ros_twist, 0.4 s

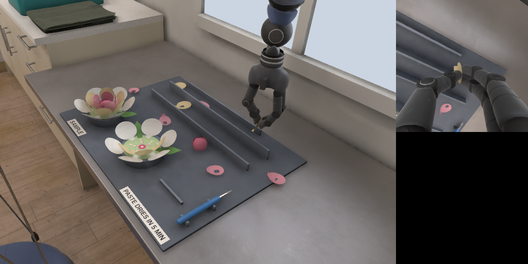R 653 -650 97, 1 0 -100, 6 -100 0, 0, tips 0 -11 177, 15 8 178, -15 7 178. Base. Camera -132 -900 634, 69 41 -60, 53 -85 3

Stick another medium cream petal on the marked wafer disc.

twist: {linear: {x: -0.018, y: 0.025, z: 0.032}, angular: {x: 0.00, y: 0.04, z: -0.55}}
gripper: {position: 0.000}
thumb: {thumb_x: 0.000, thumb_y: 0.000, thumb_z: 0.000}
index: {index_x: 0.000, index_y: 0.000, index_z: 0.000}
middle: {middle_x: 0.000, middle_y: 0.000, middle_z: 0.000}
cmd_vel: {linear: {x: 0.000, y: 0.000}, angular: {z: 0.000}}
